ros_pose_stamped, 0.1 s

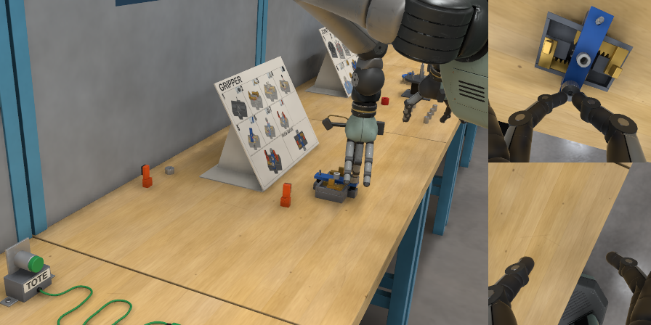R 500 -249 144, 35 -17 -92, -44 -90 0, 89, tips 0 -54 146, 23 103 129, 0 53 147, -23 102 129. L 399 74 73, 1 1 -100, 79 -62 0, 4, tips 0 12 145, 23 -101 130, 0 -10 146, -23 -103 129. Base. Camera -632 969 619, 81 -45 -37, -47 -88 4
right_pose: {position: {x: 0.5004, y: -0.2486, z: 0.1442}, orientation: {x: 0.954, y: -0.223, z: 0.193, w: 0.046}}
right_gripper: {position: 0.0889}
right_thumb: {thumb_x: 0.0000, thumb_y: -0.0539, thumb_z: 0.1455}
right_index: {index_x: 0.0230, index_y: 0.1028, index_z: 0.1290}
right_middle: {middle_x: 0.0000, middle_y: 0.0528, middle_z: 0.1468}
right_ring: {ring_x: -0.0230, ring_y: 0.1025, ring_z: 0.1291}
left_pose: {position: {x: 0.3991, y: 0.0739, z: 0.0732}, orientation: {x: -0.899, y: -0.439, z: -0.006, w: 0.005}}
left_gripper: {position: 0.0043}
left_thumb: {thumb_x: 0.0000, thumb_y: 0.0118, thumb_z: 0.1448}
left_index: {index_x: 0.0230, index_y: -0.1013, index_z: 0.1304}
left_middle: {middle_x: 0.0000, middle_y: -0.0101, middle_z: 0.1464}
left_ring: {ring_x: -0.0230, ring_y: -0.1027, ring_z: 0.1291}
base: {forward: 0.0000, left: 0.0000, turn_left: 0.000}

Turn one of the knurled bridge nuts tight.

right_pose: {position: {x: 0.5014, y: -0.2487, z: 0.1441}, orientation: {x: 0.954, y: -0.223, z: 0.193, w: 0.047}}
right_gripper: {position: 0.0892}
right_thumb: {thumb_x: 0.0000, thumb_y: -0.0536, thumb_z: 0.1454}
right_index: {index_x: 0.0230, index_y: 0.1022, index_z: 0.1289}
right_middle: {middle_x: 0.0000, middle_y: 0.0531, middle_z: 0.1468}
right_ring: {ring_x: -0.0230, ring_y: 0.1027, ring_z: 0.1292}
left_pose: {position: {x: 0.4022, y: 0.0776, z: 0.0646}, orientation: {x: -0.981, y: -0.195, z: -0.010, w: 0.007}}
left_gripper: {position: 0.0066}
left_thumb: {thumb_x: 0.0000, thumb_y: 0.0114, thumb_z: 0.1451}
left_index: {index_x: 0.0230, index_y: -0.1036, index_z: 0.1280}
left_middle: {middle_x: 0.0000, middle_y: -0.0137, middle_z: 0.1497}
left_ring: {ring_x: -0.0230, ring_y: -0.1029, ring_z: 0.1294}
base: {forward: 0.0001, left: 0.0001, turn_left: 0.000}
